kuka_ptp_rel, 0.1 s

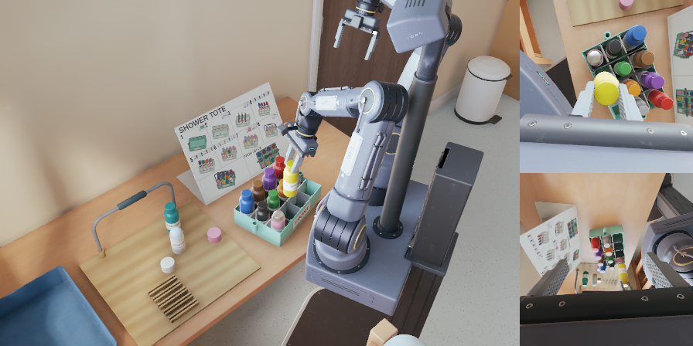R joints -27 -10 -59 81 -4 101 -112, 279 -443 470, 8 38 -92, -98 21 0, 110. L joints -95 44 -50 111 3 57 97, 299 -27 286, 18 23 -96, 79 -61 0, 32. Torso joints 592. Base. Camera -168 1067 1412, 33 -63 -70, -89 -46 0

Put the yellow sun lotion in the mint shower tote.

R: PTP_REL {A1 -0.01, A2 0.04, A3 -0.06, A4 -0.03, A5 0.04, A6 0.01, A7 -0.05}
L: PTP_REL {A1 0.54, A2 0.81, A3 0.57, A4 0.39, A5 0.44, A6 -1.20, A7 -0.05}
L: GRIP(20.7)
